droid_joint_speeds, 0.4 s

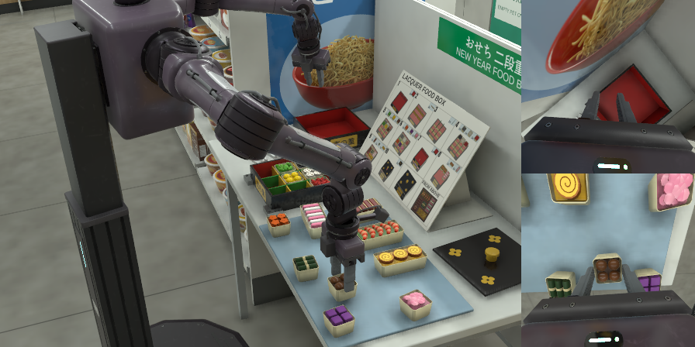R joints 77 96 -114 109 -54 -10 -73, 284 -469 65, 0 -1 -100, -13 -99 1, 50. L joints 87 23 -102 45 -68 -9 -33, 696 279 175, 26 19 -95, 57 -82 -1, 30. Torso joints 782. Base. Camera -360 -1399 980, 39 78 -50, 88 -48 -6

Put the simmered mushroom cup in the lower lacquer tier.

[0.01, 0.02, 0.02, 0.02, -0.03, 0.00, 0.00, 0.56, 0.00, 0.00, 0.00, 0.00, 0.00, 0.00, 0.00, 0.73, 0.000, 0.000, 0.000, 0.000]
